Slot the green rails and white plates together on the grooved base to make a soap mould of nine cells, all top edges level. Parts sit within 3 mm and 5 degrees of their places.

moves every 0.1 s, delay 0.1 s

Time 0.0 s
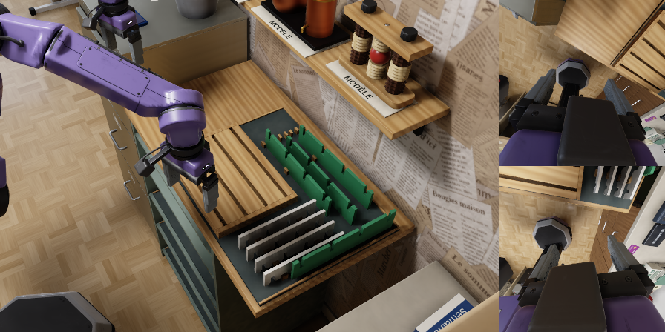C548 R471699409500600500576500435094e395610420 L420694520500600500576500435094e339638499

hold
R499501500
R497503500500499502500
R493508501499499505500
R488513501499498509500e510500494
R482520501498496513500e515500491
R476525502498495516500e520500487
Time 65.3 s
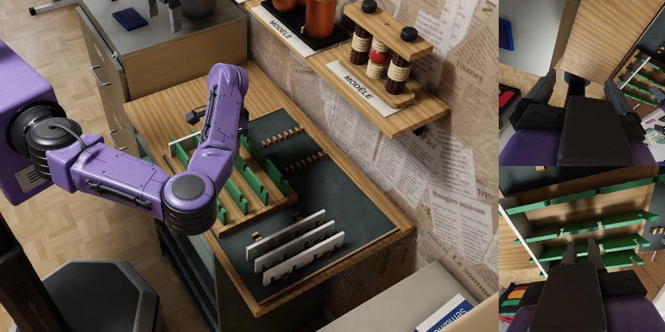C548 R491729464500600501551500414024e471675380 L443688550500600500569500427094e361621539

R545501436
R545502436
R544504435
R544506437
R541509441
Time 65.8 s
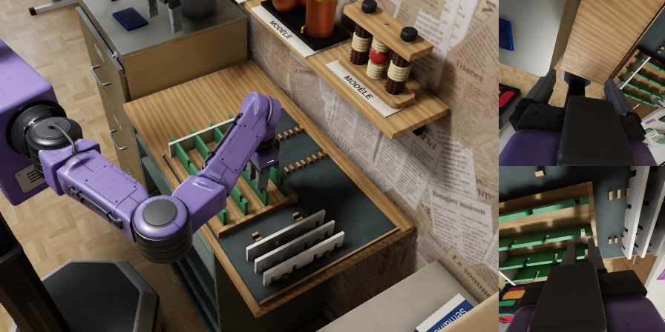C548 R508730439500600501551501414024e461674367 L443688550500600500569500427094e361621539

R537511446
R530514457
R522517467
R514517480
R507515489
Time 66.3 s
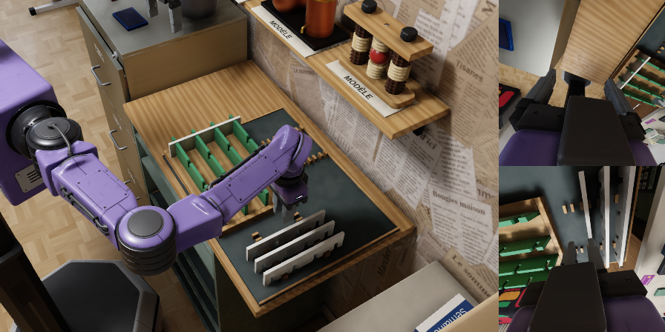C548 R521735420500600500550500414024e458674364 L444688549500600500569500427094e361621539

R503510496
R501507498
hold
R500502500
hold
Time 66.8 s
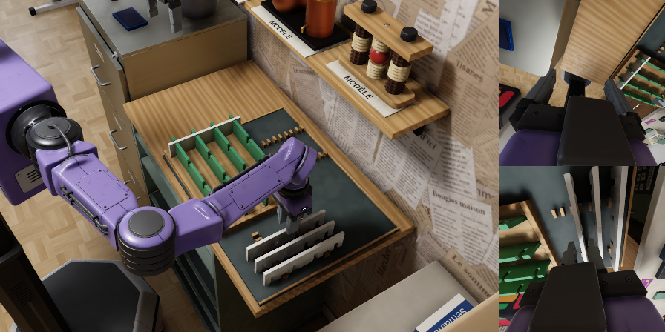C548 R522739418500600500550500414024e458674364 L443688550500600500569500427094e361621539

hold
R499507501
R499514501
R499520501
R500521500
R500518500
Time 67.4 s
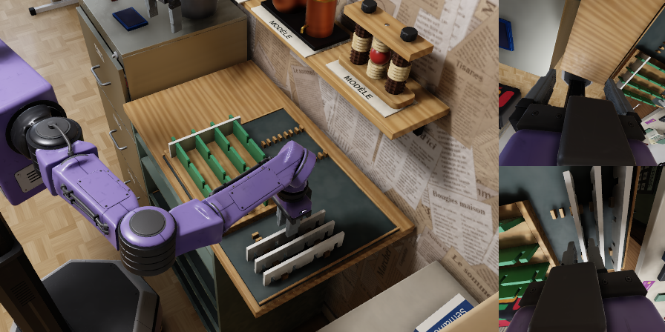C548 R522743418500600500550500414024e459674365 L443688550500600500569500427094e361621539

R500513500
R500507500
hold
hold
R500500500500500500476
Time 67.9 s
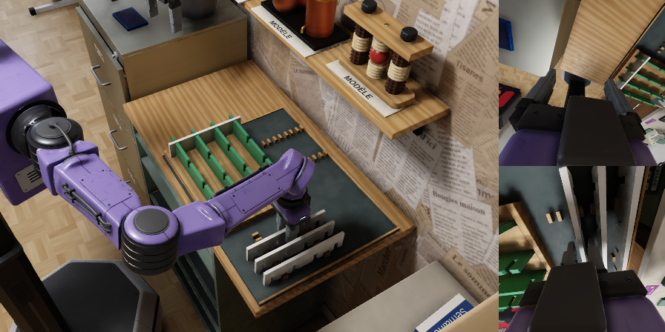C548 R522747418500600500550500414024e459675365 L443688550500600500569500427094e361621539

hold
hold
hold
R500498500
R500491500
R499480501
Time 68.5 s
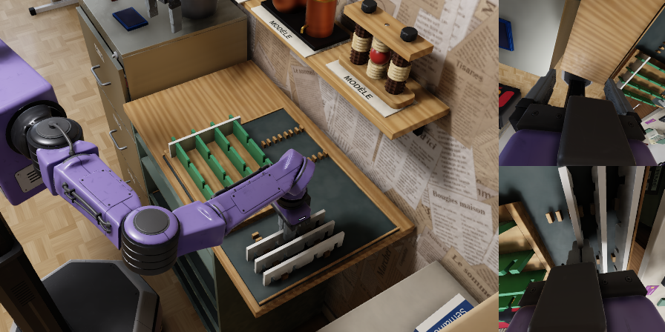C548 R522747418500600500551500414007e459674365 L444688550500600500569500427094e361621539

R497464503
R494450507
R488443516
R481443526
R472450539
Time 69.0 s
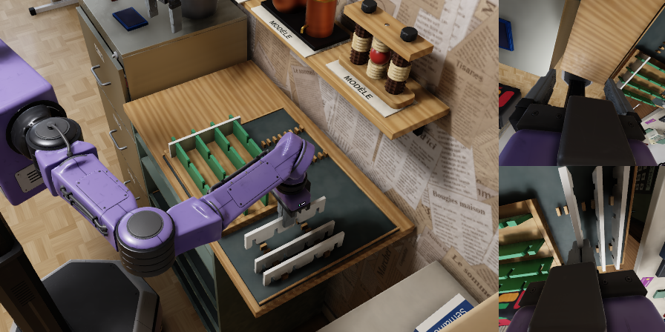C548 R520732421500600500550500414007e458674364 L444688549500600500569500427094e361621539

R465460548
R460471555
R457481559
R455489561
R454495562
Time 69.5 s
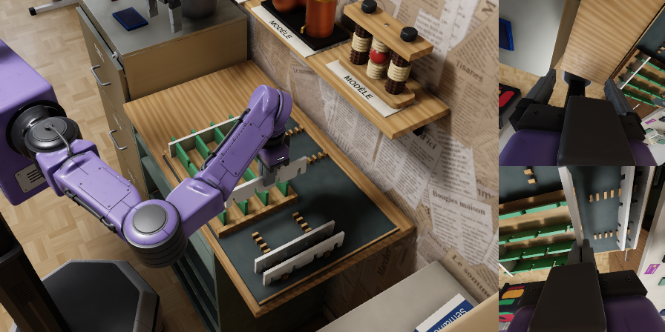C548 R507718440501600500550500414007e464673370 L443688550500600500569500427094e361621539

R454498562e524503535 Le500500500
R454500561e525505539
R457501558
R461502553
R467502545
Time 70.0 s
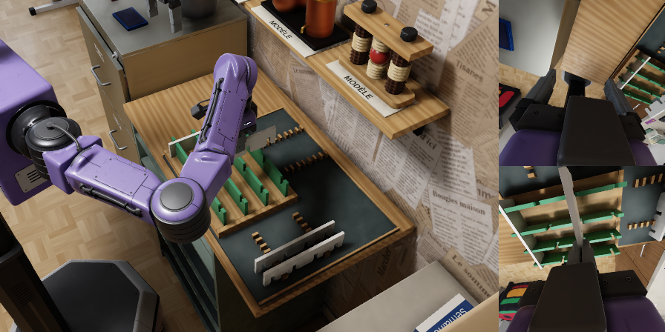C548 R490717464500600499550499414007e473674385 L444688550500600500569500427094e361621539

R473503536
R481505525
R488508515
R494509507
R498510502
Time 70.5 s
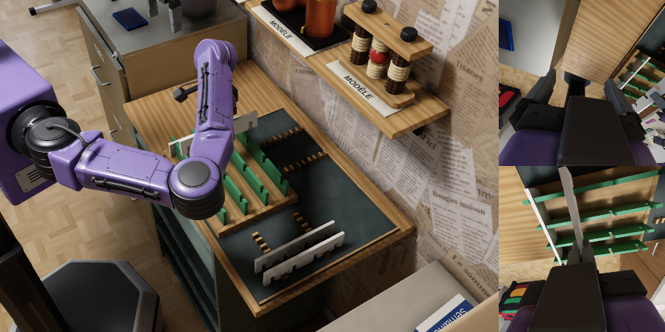C548 R481719476500600500550500414007e477674393 L443688550500600500569500427094e361621539

R500508501
R500506500
hold
hold
hold
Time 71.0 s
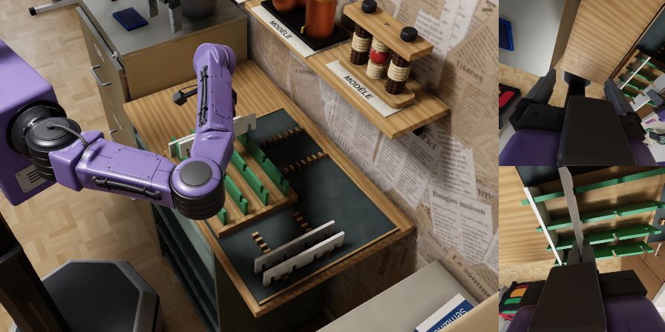C548 R481722477500600500550500414007e477675393 L444688550500600500569500427094e361621539

hold
R500503500
R501507500
R501511500
R501513499e499507499
R500513500e500507501
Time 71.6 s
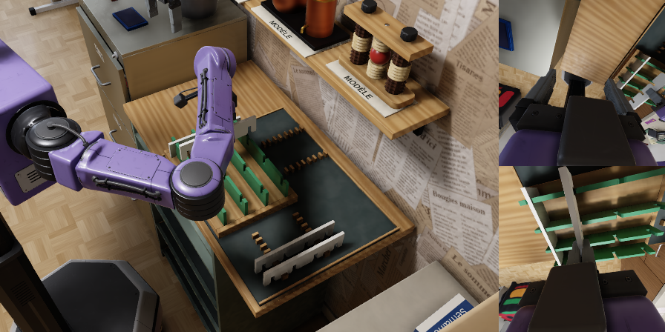C548 R481725477500600500551500414007e477676393 L444688550500600500569500427094e361621539

R500513500e499507499
R500513500
R500512500
R499513500
R499512500
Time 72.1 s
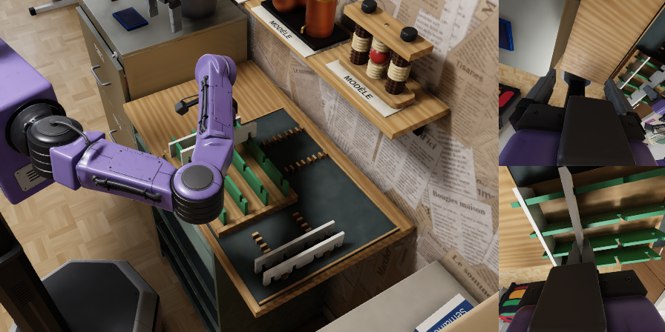C548 R481730477500600500550500414007e477678393 L444688550500600500569500427094e361620539

R500512500
R500513500
R500513500
R500513500
R500512500
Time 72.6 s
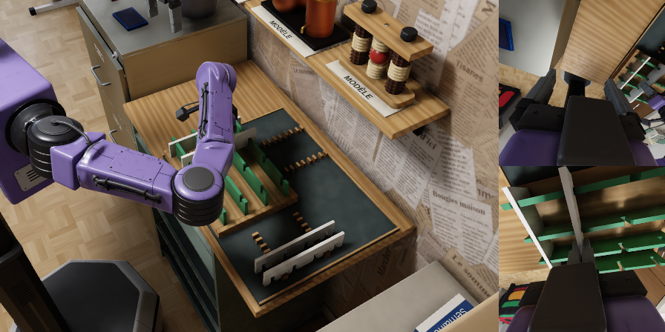C548 R481735477500600500551500414007e476679393 L444688550500600500569500427094e361620539

R500511500
R499511500
R499510500
R500509500
R500507500
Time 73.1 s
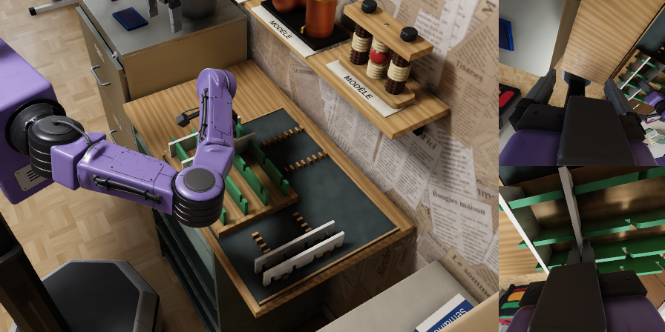C548 R481739477500600500551500414007e476680393 L444688550500600500569500427094e361620539

R500505500
R500504500
hold
hold
hold
